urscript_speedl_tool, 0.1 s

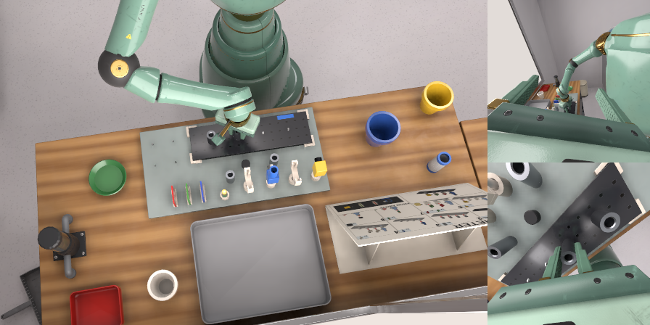R -8 1306 495, 0 100 0, -92 0 38, 24. L 314 845 694, -95 7 -30, -25 42 87, 110. Base. Camera 1367, 1 96 30, 100 -1 0

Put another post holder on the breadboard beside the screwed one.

speedl(in_tool([0.000, 0.000, 0.000, -0.02, -0.01, 2.05]), a=5) # right
rq_move(254) # right
speedl(in_tool([0.000, 0.000, 0.000, 0.00, 0.00, 0.00]), a=5) # left
rq_move(0) # left
set_base([0.000, 0.000, 0.00])
